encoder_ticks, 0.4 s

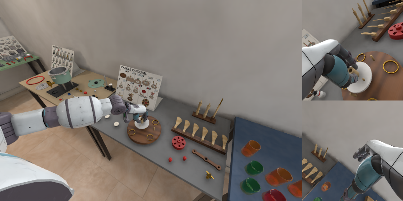R joints 1 113 15 120 91 -56 42, 560 -410 1331, 0 0 -100, 100 0 0, 119, tips 21 -14 152, 30 130 154, 6 130 155. L joints 45 63 -62 109 52 -37 13, 606 259 882, 10 -3 -99, -81 58 -10, 11, tips 22 -42 153, 34 -74 154, 8 -75 154. Torso joints 569. Base. Head 18 42. Camera 106 26 1555, 71 23 -67, 31 -95 0
2057,3339,2219,3414,3080,1416,2522,119,21,-14,152,30,130,154,6,130,155,2557,2762,1341,3289,2637,1625,2198,11,22,-42,153,34,-74,154,8,-75,154,569,0,0,2048,2253,2526

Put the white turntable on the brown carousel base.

2058,3338,2218,3414,3080,1416,2521,119,21,-13,152,30,130,154,6,130,155,2541,2743,1343,3291,2596,1619,2226,0,24,-71,141,31,-57,148,8,-59,146,569,0,0,2048,2253,2526
